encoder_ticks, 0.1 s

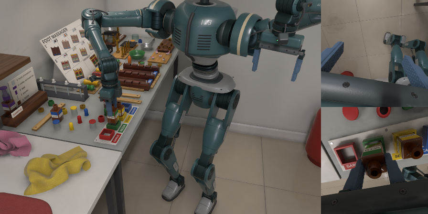R joints 96 40 -112 101 -89 71 -50, 457 -176 92, 0 -1 -100, -94 -35 0, 38. L joints 16 119 5 114 125 -98 24, 305 396 373, 0 0 -100, 0 -100 0, 110. Torso joints 405. Base. Camera 1174 568 753, -70 -48 -53, -57 82 1
3140,2498,768,3200,1032,2857,1483,38,2233,3399,2105,3348,3467,938,2318,110,405,0,0,2048

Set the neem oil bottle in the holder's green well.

3139,2499,768,3202,1031,2856,1483,28,2233,3398,2105,3348,3467,938,2318,110,405,0,0,2048
